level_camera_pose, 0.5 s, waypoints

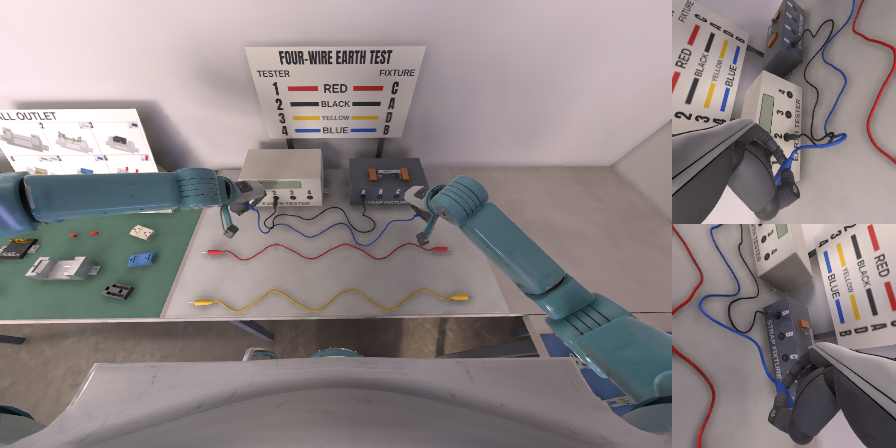R 233 495 368, 40 91 14, -47 7 88, 2, tips 18 34 106, 18 57 108, 7 45 62. L -243 495 392, -35 92 20, -63 -7 -78, 2, tips 18 -34 106, 19 -57 108, 7 -45 62. Base. Head -1 56. Camera 589, 0 83 56, 100 0 0
R558624342540591514453507588002t500500500i500500500m500500500 L439624348465592520437493422002t500500500i500500500m500500500 B500500500 E500500

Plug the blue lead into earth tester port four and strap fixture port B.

R541626351527592529412511546000t500503499i501495498 L467625352477593530409490461000t500497499i501504499 E499500
